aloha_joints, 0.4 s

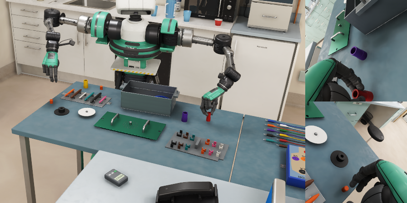R joints 45 97 -38 125 84 -52 20, 449 -330 972, -1 0 -100, 97 26 -1, 25, tips 15 27 125, 24 67 126, 6 66 125, -10 40 66, -21 39 60. L joints 89 89 -90 84 127 -64 -89, 465 487 905, 19 8 -98, -38 93 0, 9, tips 16 -33 124, 24 -56 125, 7 -59 126, -10 -40 63, -21 -39 57. Torso joints 235. Base. Camera 2094 465 1750, -88 -14 -45, -19 98 6
[1.559, 1.560, -1.574, 1.464, 2.217, -1.109, -1.549, 0.10, 0.016, -0.033, 0.124, 0.024, -0.056, 0.125, 0.007, -0.059, 0.126, -0.010, -0.040, 0.063, -0.021, -0.039, 0.057, 0.792, 1.701, -0.655, 2.185, 1.458, -0.902, 0.349, 0.26, 0.015, 0.027, 0.125, 0.024, 0.067, 0.126, 0.006, 0.066, 0.125, -0.010, 0.040, 0.066, -0.021, 0.039, 0.060, 0.235, 0.000, 0.000, 0.000]

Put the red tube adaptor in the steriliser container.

[1.636, 1.574, -1.447, 1.550, 2.159, -1.283, -1.438, 0.00, 0.016, -0.045, 0.120, 0.022, -0.050, 0.123, 0.006, -0.050, 0.122, -0.010, -0.040, 0.059, -0.021, -0.040, 0.054, 0.792, 1.700, -0.655, 2.184, 1.458, -0.902, 0.348, 0.26, 0.015, 0.026, 0.125, 0.024, 0.068, 0.126, 0.006, 0.066, 0.125, -0.010, 0.040, 0.066, -0.021, 0.039, 0.060, 0.235, 0.000, 0.000, 0.000]
